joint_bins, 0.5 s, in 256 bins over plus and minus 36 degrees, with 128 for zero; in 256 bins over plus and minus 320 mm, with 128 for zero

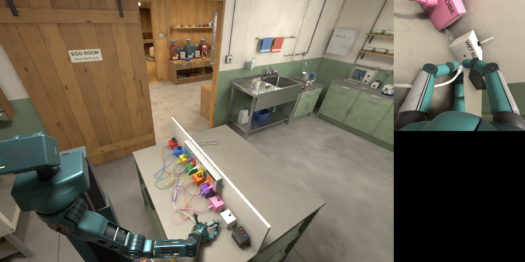R joints -62 31 62 56 -76 1, 230 625 889, -4 96 -29, 86 18 48, 7, tips 0 -9 150, 14 8 151, -9 5 151. Torso joints 647. Base. Camera 654 217 1943, -71 42 -56, 49 87 3

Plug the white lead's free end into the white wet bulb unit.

128 144 93 137 134 103 24 128 128 128 128 128 128 128 128 128 128 128 128 128
